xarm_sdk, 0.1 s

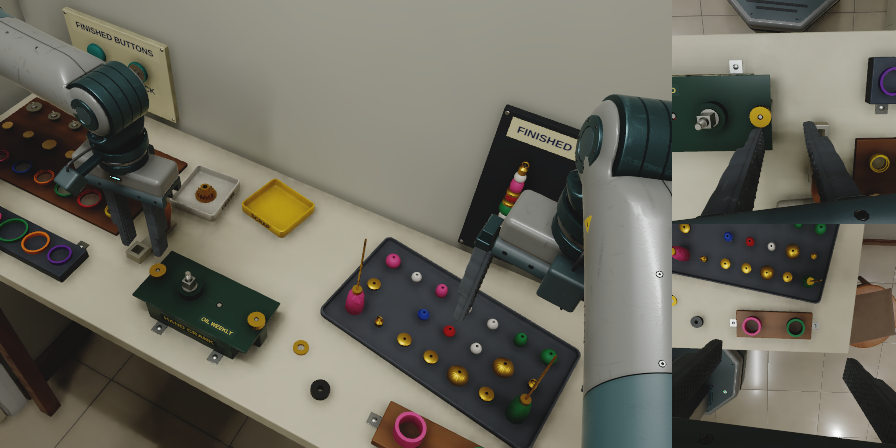R 523 -475 292, 0 0 -100, 0 -100 0, 128. L 487 57 96, -1 0 -100, -24 97 0, 42. Camera 136 -456 822, 57 32 -76, 55 -83 7
right.set_servo_cartesian([523.1, -474.6, 291.9, -179.9, 0.1, 0.0])
right.set_gripper_position(850)
left.set_servo_cartesian([486.9, 57.2, 96.0, -180.0, -0.8, -166.3])
left.set_gripper_position(277)

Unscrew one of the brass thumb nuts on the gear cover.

right.set_servo_cartesian([522.9, -474.4, 292.2, -180.0, 0.1, 0.0])
left.set_servo_cartesian([481.7, 42.3, 101.2, -180.0, -0.8, -200.8])
